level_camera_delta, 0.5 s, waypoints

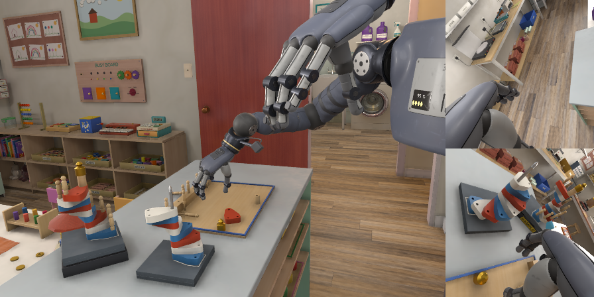R -48 404 991, -9 98 16, -89 -1 -45, 62, tips 15 8 124, 23 85 125, 7 85 126, -10 40 66, -21 39 59. L 109 75 426, 0 100 0, 95 0 32, 96, tips 15 12 123, 21 -106 124, 4 -106 125, -13 -107 122, -28 -104 102. Base. Camera 541, -1 26 96, 100 5 0

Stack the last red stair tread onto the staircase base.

R552582556507528502500t500500500i500499500m500500501r500500500l500500500 L500500500500500500500 B500500500
